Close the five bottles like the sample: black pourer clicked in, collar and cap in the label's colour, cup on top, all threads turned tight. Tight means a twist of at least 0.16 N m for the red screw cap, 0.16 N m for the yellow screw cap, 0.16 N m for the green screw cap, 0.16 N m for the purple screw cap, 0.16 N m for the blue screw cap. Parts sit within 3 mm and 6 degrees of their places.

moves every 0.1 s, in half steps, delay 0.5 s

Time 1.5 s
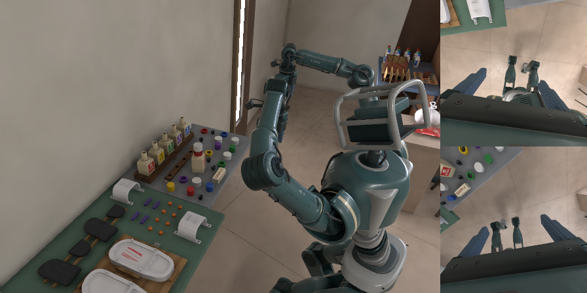C536 R568663559499600500570500571110e637628537 L538659459500600501570500572110e522626389

R500462500e500460500 L500462500e500460500
R500460500e500460500 L500460500e500460500
R500462500e500462502 L500462500e500462500
R500466500e502462502 L500466500e498462500
R500474500e505462503 L500474500e498464498
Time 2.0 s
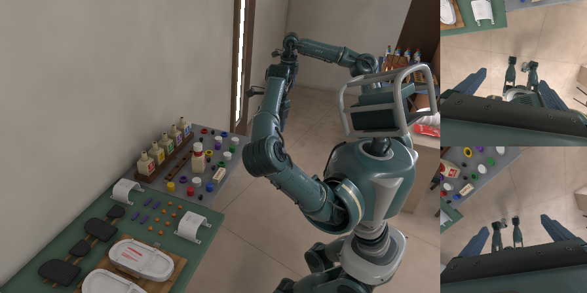C536 R568652559499600500570500571110e637617537 L538648459500600501570500572110e522615389

R500482500e502474502 L500484500e498474498
hold
hold
hold
hold
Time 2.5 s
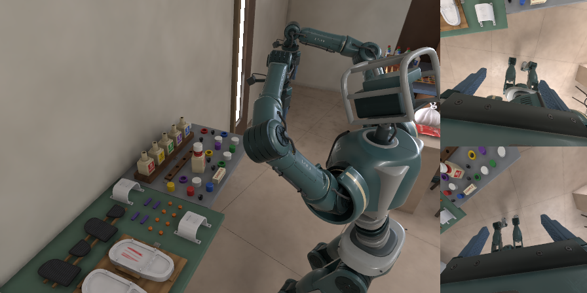C536 R568643559499600500570500571110e638606538 L538639459500600501570500572110e522605389

hold
B502499501
B505496502
B508492503
B512489505
B515486507
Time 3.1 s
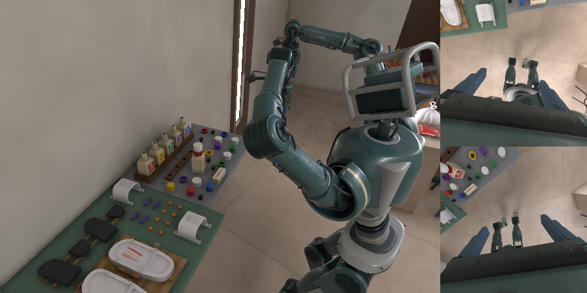C536 R568643559499600500570500571110e638605538 L538639459500600501570500572110e522604389

B519483508
B522480509
B525478511
B529475512
B531473513
